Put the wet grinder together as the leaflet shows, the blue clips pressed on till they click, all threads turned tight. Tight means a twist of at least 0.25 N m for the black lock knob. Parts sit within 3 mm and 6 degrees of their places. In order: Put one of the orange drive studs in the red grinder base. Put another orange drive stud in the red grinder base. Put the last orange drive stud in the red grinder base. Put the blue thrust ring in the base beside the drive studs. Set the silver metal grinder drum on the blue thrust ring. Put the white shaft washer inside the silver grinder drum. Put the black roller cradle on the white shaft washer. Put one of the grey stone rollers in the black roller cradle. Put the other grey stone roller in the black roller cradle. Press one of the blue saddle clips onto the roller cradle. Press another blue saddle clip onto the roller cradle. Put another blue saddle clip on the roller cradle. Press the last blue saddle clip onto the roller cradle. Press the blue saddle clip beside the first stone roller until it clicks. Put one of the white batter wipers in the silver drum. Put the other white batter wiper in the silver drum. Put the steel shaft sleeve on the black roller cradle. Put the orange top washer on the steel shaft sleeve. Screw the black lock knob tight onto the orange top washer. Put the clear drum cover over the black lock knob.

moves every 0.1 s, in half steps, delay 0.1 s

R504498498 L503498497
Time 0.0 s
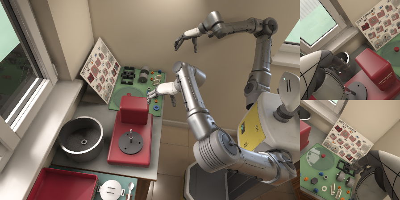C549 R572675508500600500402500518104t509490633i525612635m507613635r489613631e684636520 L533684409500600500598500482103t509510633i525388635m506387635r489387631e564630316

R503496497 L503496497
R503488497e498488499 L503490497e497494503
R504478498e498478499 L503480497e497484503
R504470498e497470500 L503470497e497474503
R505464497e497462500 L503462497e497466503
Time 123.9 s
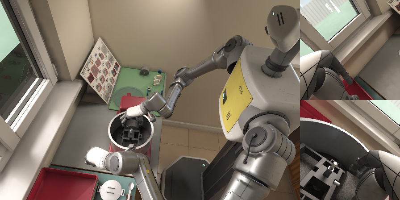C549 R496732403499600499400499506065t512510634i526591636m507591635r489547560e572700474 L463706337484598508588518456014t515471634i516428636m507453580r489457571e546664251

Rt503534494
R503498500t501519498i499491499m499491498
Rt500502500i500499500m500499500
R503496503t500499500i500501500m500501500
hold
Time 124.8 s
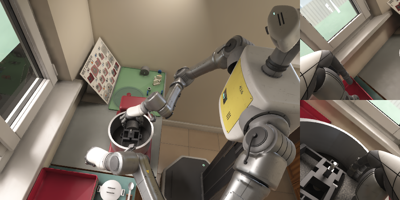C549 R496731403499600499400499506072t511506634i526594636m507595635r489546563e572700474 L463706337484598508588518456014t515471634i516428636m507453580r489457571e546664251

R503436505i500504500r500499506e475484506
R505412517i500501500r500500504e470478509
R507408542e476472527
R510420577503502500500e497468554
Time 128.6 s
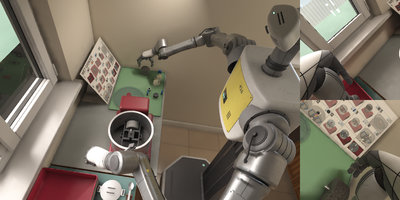C549 R514749556501599512401499512081t511502634i526600636m507599635r489544571e614659525 L463706338484598508588518456014t515471634i516428636m507453580r489457571e546664251

R501500496
R501516496
R500532497
R500540497
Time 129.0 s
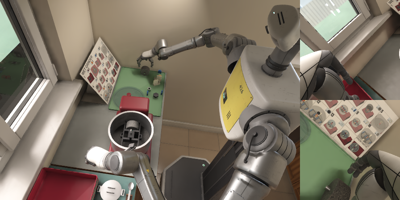C549 R513750555501599512401500512081t511502634i526600636m507599635r489544571e613660524 L463706338484598508588518456014t515471634i516428636m507453580r489457571e546664251

R501540498
R503538497
R501528498
R501514498
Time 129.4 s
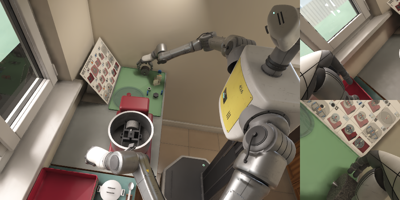C549 R513760555501599512401500512081t511502634i526600636m507599635r489544571e610666522 L463706338484598508588518456014t515471634i516428636m507453580r489457571e546664251

hold
hold
hold
Rt500501500i500499500m500498500
R501498498t501504500i500496500m500495500
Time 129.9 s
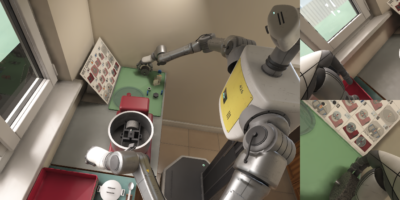C549 R513762555501599512401500512081t511502634i526600636m507599635r489544571e609668521 L463706338484598508588518456014t515471634i516428636m507453580r489457571e546664251

Rt501508500i500493500m500492500
Rt502510500i500490500m500490500
Rt501505500i500489500m500490500
Rt500505500i499500500m500498500
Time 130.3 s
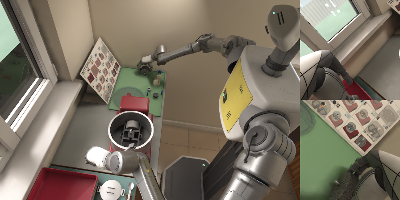C549 R513762555501599512401500512068t512508634i526592636m507592635r489544571e609668521 L463706338484598508588518456014t515471634i516428636m507453580r489457571e546664251

Rt501519499i499496500m499494499r500500497
Rt502532496i499491499m499489497
Rt502533495i499487499m499485497r500500497
Rt502534494i499483498m500482496r500500497
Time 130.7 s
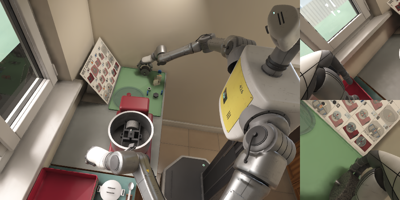C549 R513762555501599512401500512066t512510634i525592636m507592635r489544569e609668521 L463706338484598508588518456014t515471634i516428636m507453580r489457571e546664251

Rt502533494m500481496r500500497
Rt502533494r500500497
Rt502533494r500501497
Rt502534494r500501497
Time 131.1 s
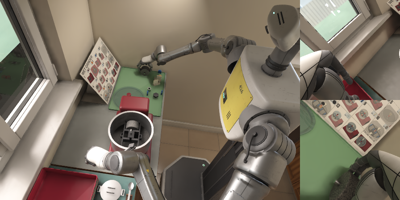C549 R513762555501599512401500512065t512510634i526591635m508591635r489544565e609668521 L463706338484598508588518456014t515471634i516428636m507453580r489457571e546664251

Rt502534494r500501497
Rt502534494
Rt502534494r500501498
R503492497t502534494
R503478497t502534494r500501499
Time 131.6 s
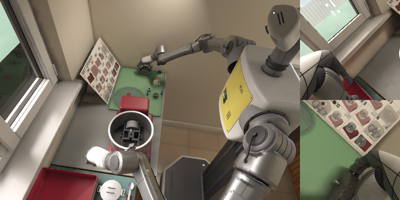C549 R513762555501599512401500512065t512510634i526591635m508591635r489545561e609668521 L463706338484598508588518456014t515471634i516428636m507453580r489457571e546664251

R501460498t502534494
R501444498t502534494
R503442497t502534494
R503460497t502534494
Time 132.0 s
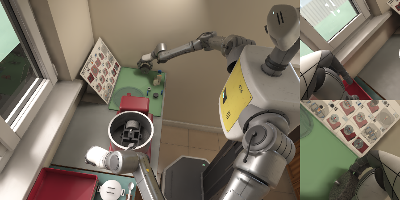C549 R513756555501599512401499512065t512510634i526591635m508591635r489546560e612664523 L463706338484598508588517456014t515471634i516428636m507453580r489457571e546664251

Rt502534494
R500494497t502534494
Rt502534494
R501494496t502534494
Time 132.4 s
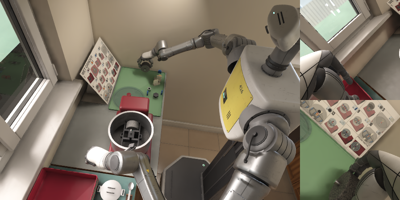C549 R513752555501599512401500512065t512510634i526591635m508591635r489546560e613661524 L463706338484598508588518456014t515471634i516428636m507453580r489457571e546664251

R502496494500506500500t502534494
R502498491500512500500t502534494
R500500487500522500500t502534494
R500500484502528501500t502534494
